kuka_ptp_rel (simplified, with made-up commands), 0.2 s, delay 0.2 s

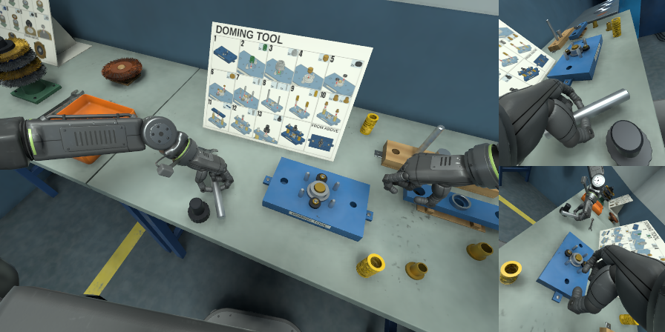R joints 96 84 -99 127 107 -55 -32, 389 -238 157, 0 0 -100, 35 94 0, 16, tips 14 19 90, 14 59 92, 5 36 62, -8 34 55, -18 32 50. L joints 80 59 -104 109 111 -41 -28, 414 141 35, -28 -12 -95, -40 92 1, 7, tips 15 -24 91, 16 -51 92, 6 -38 53, -9 -35 47, -18 -35 43. Torso joints 716. Base. Head 9 53. Camera 126 12 548, 59 10 -80, 16 -99 0

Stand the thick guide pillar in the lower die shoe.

R: GRIP(16.5)
L: PTP_REL {A1 3.79, A2 0.37, A3 -1.91, A4 2.97, A5 -3.10, A6 0.85, A7 2.05}
L: GRIP(0.0)
